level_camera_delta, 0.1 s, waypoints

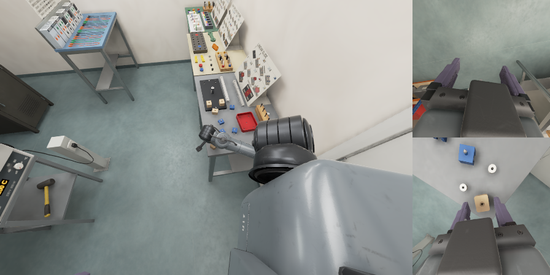R 50 760 402, 21 94 27, 80 0 -61, 56. L -469 705 -243, 0 100 0, 22 0 98, 94. Base. Head -77 60. Camera 1674, 0 87 50, 100 0 0

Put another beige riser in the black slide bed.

R500505500 L500500500 B500500500 E500500
